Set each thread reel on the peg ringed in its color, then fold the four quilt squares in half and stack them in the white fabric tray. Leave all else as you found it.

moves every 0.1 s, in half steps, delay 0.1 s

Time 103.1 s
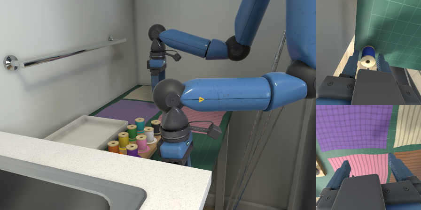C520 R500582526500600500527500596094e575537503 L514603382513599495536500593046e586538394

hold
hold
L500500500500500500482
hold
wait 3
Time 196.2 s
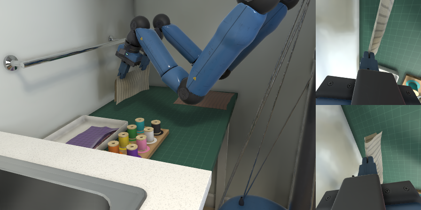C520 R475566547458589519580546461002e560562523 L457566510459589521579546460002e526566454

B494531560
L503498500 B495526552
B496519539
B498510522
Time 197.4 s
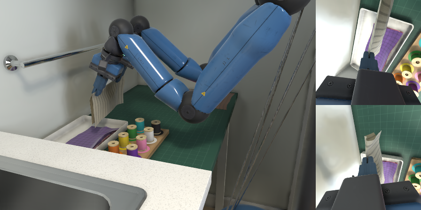C520 R457566504455588512585547477002e547562501 L446566464455588513585547477002e526566427

hold
hold
hold
hold
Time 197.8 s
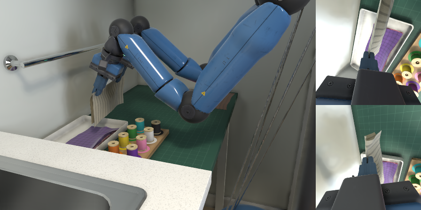C520 R457566504455589512585547477002e547562502 L446566465455588513585547476002e526566427

hold
hold
R500500500
hold
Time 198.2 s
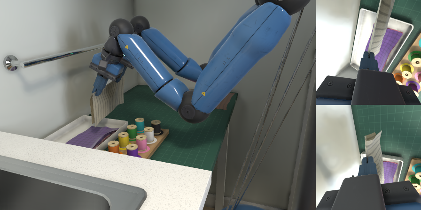C520 R457566504455589512585547477002e547562502 L446566465455588513585547476002e526566427

hold
hold
hold
hold
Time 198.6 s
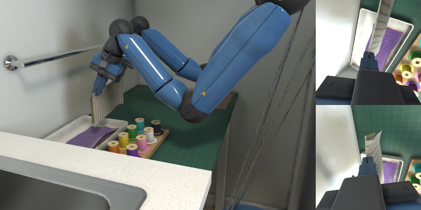C520 R457566504455589512585547477002e547562502 L446566465455588513585547477002e526566427

hold
R497498494 L496498496
R493498490 L491498490500502500500
R487498482500502500500 L485498481
R483498475 L480498475500502500500
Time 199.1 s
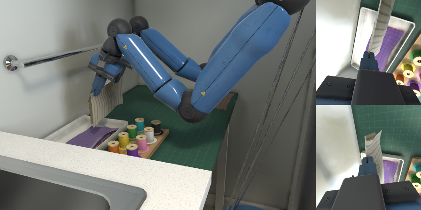C520 R456566502455589512585546476002e546561500 L444566462455588513585547476002e525566426

R479498468500504500500 L475498469
R475498463501504501500 L471498465500502500500
R474498462501504501500 L471498462500504500500
R475498463 L472498463
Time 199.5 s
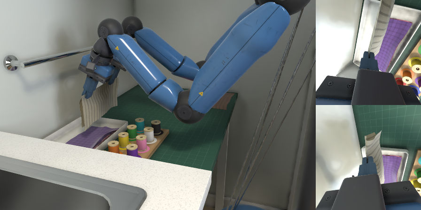C520 R450566494455588514585547474002e542558496 L438566455456589514585546474002e521565423

R475498463500502500500 L471498465499502501500
R475498463500504500500 L469498463499502501500
R475498463 L469498463501504501500
R475498463501504501500 L471498465
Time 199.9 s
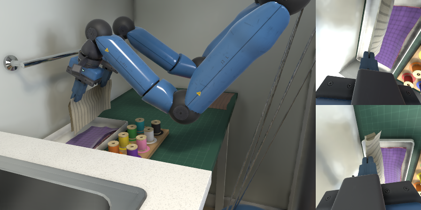C520 R445566486456589515584546472002e538553492 L431566447456588515584547472002e517563419

R475498463 L471498465500502500500
R473500465500504500500 L469498463499504501500
R470504467 L468502467
R469506469499504501500 L465506470500502500500
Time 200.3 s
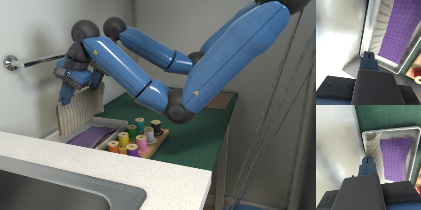C520 R438566478457589516583546470002e534547487 L425566439456588516583547470002e513561415

R467512473 L463510474
R464514478 L463514477
R467516484 L465516483
R474516489 L472514490
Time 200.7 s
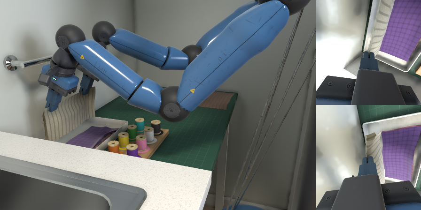C520 R431569473456589516583547468002e530541484 L416569434457589517583546469002e509558413

R482512495 L481512493
R487506498 L487508495
R494504500
hold
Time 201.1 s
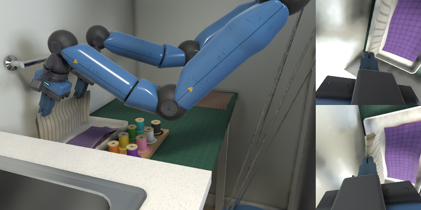C520 R428571472456588516583547468002e528538484 L413571433456588517583547469002e508557412

L500498500
hold
hold
hold
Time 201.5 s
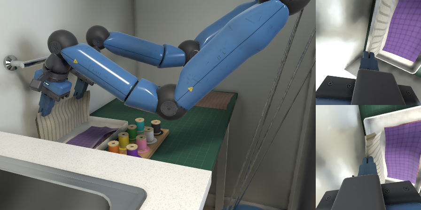C520 R428571472456588516583547468002e528538484 L413571433456588517583547469002e508557412

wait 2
R500502500 L501502499
R500508500503500500500 L501508499
R503512500 L501512499499500501500
R504516499 L503516497
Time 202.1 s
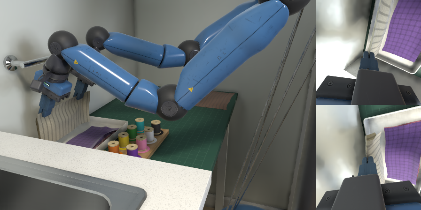C520 R428573472456588517583547469002e529538484 L413572433456588517583547469002e509558412

R507518499 L506520497
R511522498 L510522496
R513522496 L513520494
R514520495 L515518492
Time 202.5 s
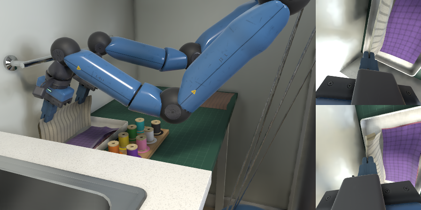C520 R429577471456588517583547469002e531541484 L415577433456588516583547469002e512561412

R517518495 L516518494
R519518494 L516518494
R519518494 L517520492
R517518495 L517518492
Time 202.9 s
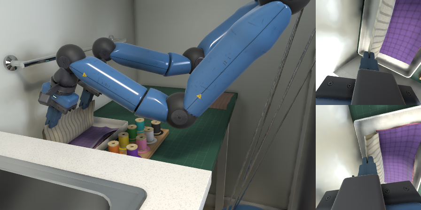C520 R433581470456588517583547469002e534546483 L418581431456588516583547469002e516564411

R517518495 L517518492
R519520494 L517518492
R519518494 L517518492
R517518495500500497500 L517518492
